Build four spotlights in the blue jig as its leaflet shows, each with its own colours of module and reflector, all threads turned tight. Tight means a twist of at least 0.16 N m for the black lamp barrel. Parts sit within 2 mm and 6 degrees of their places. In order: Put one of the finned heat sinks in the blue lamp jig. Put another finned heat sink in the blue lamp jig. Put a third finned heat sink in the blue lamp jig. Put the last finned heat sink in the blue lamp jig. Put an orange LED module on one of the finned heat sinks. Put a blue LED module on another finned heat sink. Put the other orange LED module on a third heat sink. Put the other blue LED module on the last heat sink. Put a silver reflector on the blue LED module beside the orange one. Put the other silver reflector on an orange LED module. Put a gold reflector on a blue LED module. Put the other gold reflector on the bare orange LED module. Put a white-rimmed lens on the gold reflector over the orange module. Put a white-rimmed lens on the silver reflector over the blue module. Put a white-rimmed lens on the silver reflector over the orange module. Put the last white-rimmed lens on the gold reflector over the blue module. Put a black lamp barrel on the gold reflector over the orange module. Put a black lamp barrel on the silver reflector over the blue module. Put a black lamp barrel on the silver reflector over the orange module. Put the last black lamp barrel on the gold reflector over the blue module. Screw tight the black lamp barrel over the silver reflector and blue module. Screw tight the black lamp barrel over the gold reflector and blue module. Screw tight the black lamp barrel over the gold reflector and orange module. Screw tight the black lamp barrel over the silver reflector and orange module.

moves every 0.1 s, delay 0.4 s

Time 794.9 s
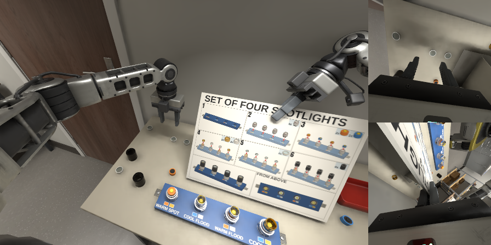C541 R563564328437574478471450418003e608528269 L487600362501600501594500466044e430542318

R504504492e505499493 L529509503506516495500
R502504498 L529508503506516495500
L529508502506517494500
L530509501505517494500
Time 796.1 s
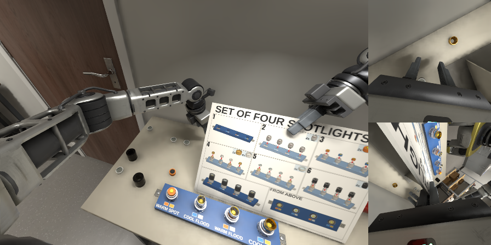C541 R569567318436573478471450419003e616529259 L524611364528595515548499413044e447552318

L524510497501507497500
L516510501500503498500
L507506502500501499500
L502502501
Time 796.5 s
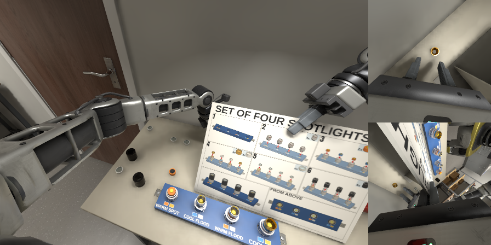C541 R569567318436573478471450419003e616529259 L539613360541591511526499404044e456554317

L500500501
hold
hold
hold
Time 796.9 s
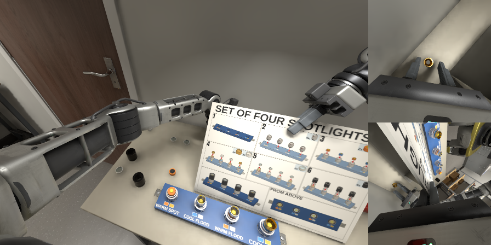C541 R569567318436573478471450419003e616529259 L547617360545589508519499402044e464556314

L500508500
L499516500
L499515500
L500509500
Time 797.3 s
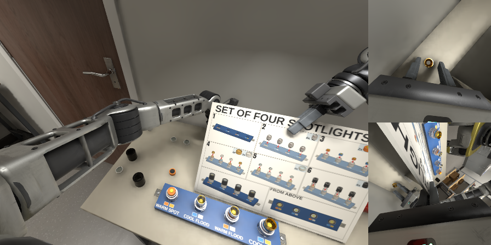C541 R569567318436573478471450419003e616529259 L547617360545589508519499402044e464556314

hold
L500501500
hold
L499500500500500500477
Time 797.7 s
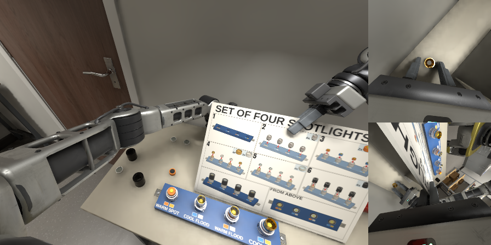C541 R569567318436573478471450419003e616529259 L547622360545589508519499402044e466558313

hold
L500500500
hold
hold
L500500500500500500493
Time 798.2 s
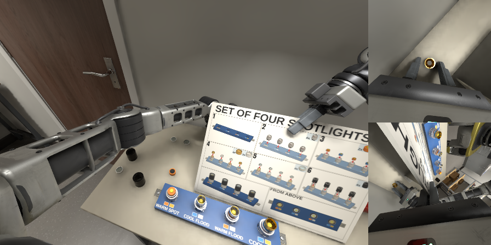C541 R569567318436573478471450419003e616529259 L547623360545589508519499402039e466559313

L500500500500500500504
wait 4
L499489499500502500500
R500499499500499500500 L496478498500504499500
R499499499 L484474494501507498500
L471478487500510498500e454495508
L460483480500511498500e444496505
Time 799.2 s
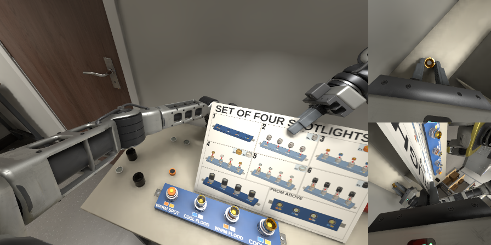C541 R569567318436573478471450419003e616529259 L547623360545589508519499402025e466559313

L455487474499511498500
L454489469499510498500
L455490465499510499500
L459490460500509500500
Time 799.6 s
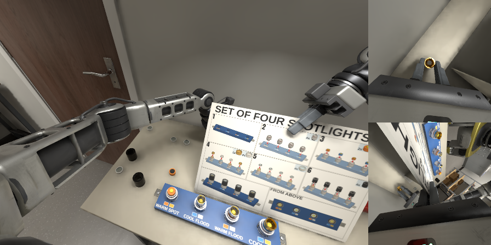C541 R569567318436574477472450418003e616529259 L540613358547588505510500401025e454556316

L463489457500508500500
L466488455499508501500e460490486
L468489453499508501500e463488485
R500496500 L471489451499507501500
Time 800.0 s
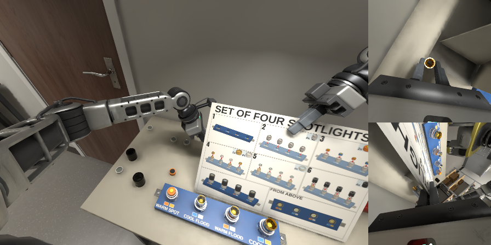C541 R569567318436574477471450418003e616529259 L521608345549587498495500400025e430555314

R500493500 L473490450499507501500
R496493505 L475492451500507502500
R491496511 L477496453500507502500
R487498517 L482502461500507501500
